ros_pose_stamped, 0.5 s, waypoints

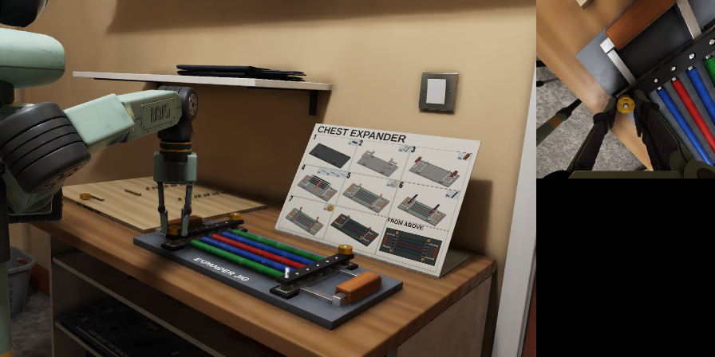R 436 -175 66, 0 -1 -100, 79 -61 0, 26. Base. Camera -174 -944 354, 75 64 -19, 66 -75 5
pose: {position: {x: 0.4359, y: -0.1754, z: 0.0657}, orientation: {x: 0.898, y: 0.440, z: -0.004, w: 0.003}}
gripper: {position: 0.0258}
base: {forward: 0.0000, left: 0.0000, turn_left: 0.000}

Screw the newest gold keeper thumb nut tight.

pose: {position: {x: 0.4380, y: -0.1735, z: 0.0658}, orientation: {x: 0.995, y: -0.095, z: -0.001, w: 0.003}}
gripper: {position: 0.0153}
base: {forward: 0.0001, left: 0.0001, turn_left: 0.000}
